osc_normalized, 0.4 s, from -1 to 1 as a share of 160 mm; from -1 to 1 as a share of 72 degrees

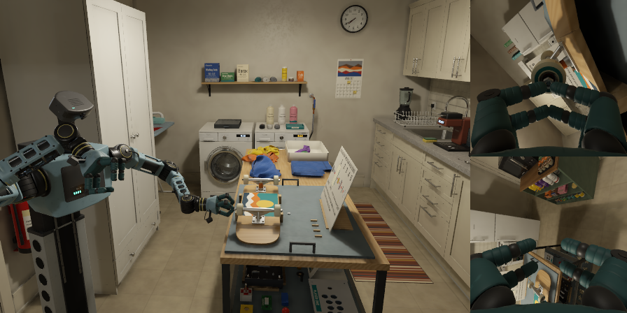R 540 -228 392, 79 0 -61, -57 -36 -74, 30, tips 19 -23 109, 19 23 109, -19 23 109, -19 -23 109. L 610 376 118, 92 38 0, -22 53 -82, 3, tips 19 9 109, 19 -10 109, -19 -5 107, -19 6 107. Base. Camera 1278 -896 738, -45 85 -26, 89 46 -1

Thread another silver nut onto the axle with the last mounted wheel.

[0.000, -0.002, 0.000, 0.000, 0.000, 0.000, 0.46, 0.000, 0.000, 0.000, 0.000, 0.000, 0.000, 0.000, 0.000, 0.000, 0.000, 0.000, 0.000, 0.036, -0.079, 0.032, 0.602, 0.251, -0.004, 1.00, 0.000, 0.000, 0.000, 0.000, 0.000, 0.000, 0.000, 0.000, 0.000, 0.000, 0.000, 0.000, 0.000, 0.000, 0.000]
